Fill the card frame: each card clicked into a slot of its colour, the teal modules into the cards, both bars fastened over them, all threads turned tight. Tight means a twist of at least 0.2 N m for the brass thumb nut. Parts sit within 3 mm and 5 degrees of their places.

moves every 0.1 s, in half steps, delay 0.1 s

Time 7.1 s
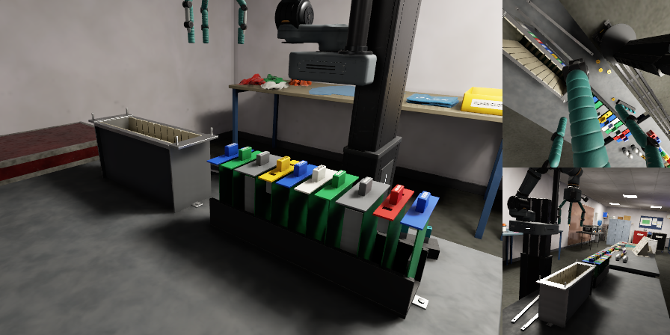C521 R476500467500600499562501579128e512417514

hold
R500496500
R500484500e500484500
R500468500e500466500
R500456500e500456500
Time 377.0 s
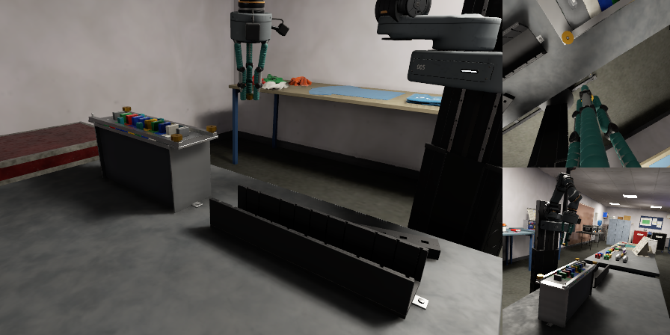C521 R498531470499599514410493543024e547426470

B527454500
B530450500
B533446500
B534443500
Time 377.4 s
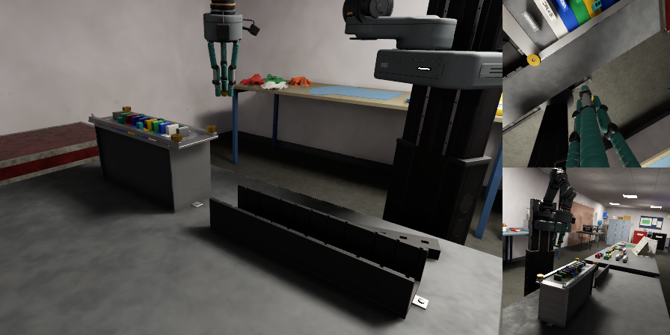C521 R479531484499599514410493543024e529426484

B534441500
B535441500
B535442500
B534443500
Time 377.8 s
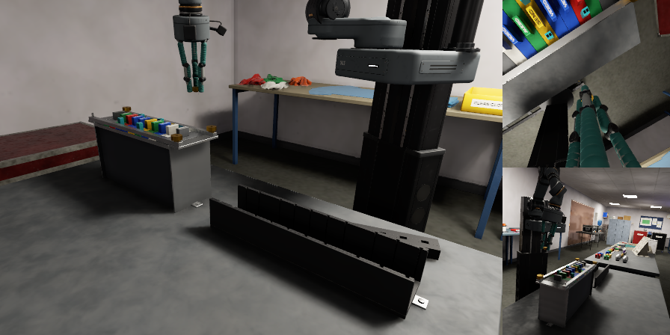C521 R455531503499599514410493543024e506426502

B532446500
B530450500
B527455500
B524460500
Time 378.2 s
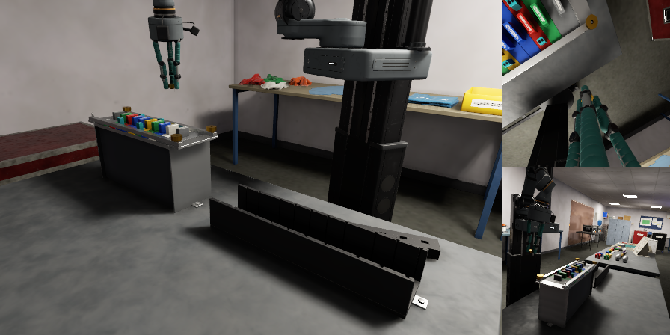C521 R433531520499599514410494543024e484426519

B520466500
B516473500
B511482500
hold
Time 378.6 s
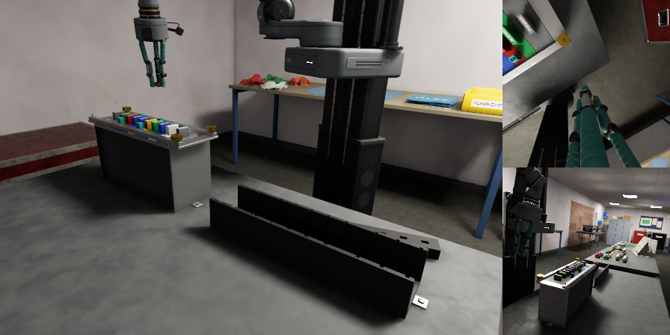C521 R420532530500599513410494543024e468426532

hold
hold
hold
hold
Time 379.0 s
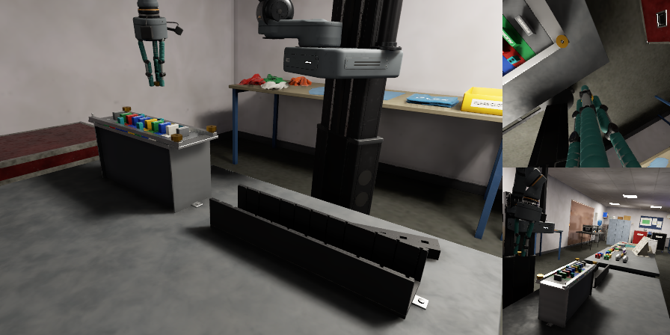C521 R420531530499599514410493543024e468426532

hold
hold
hold
R492500489500490500500
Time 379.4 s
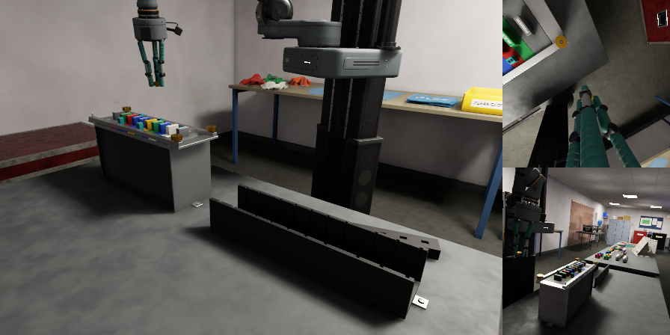C521 R420531530499599514410493543024e468426532

R481500480500478500500
R472500471500470500500
R468500464500466500500
R468500462500464500500
